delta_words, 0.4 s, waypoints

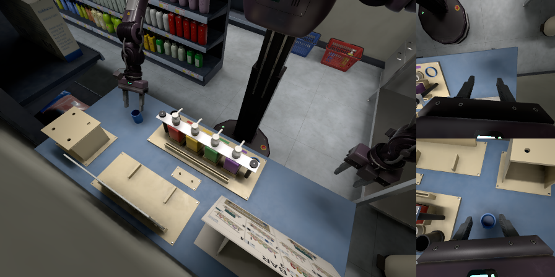R -300 632 561, -14 87 -48, -96 1 29, 61. L 459 534 210, 0 100 0, 73 0 -68, 51. Base. Camera 719, 4 84 54, 100 -4 0

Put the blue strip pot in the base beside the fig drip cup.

R left 5 down 45 away 1 tipaway 0 L right 1 B500500500
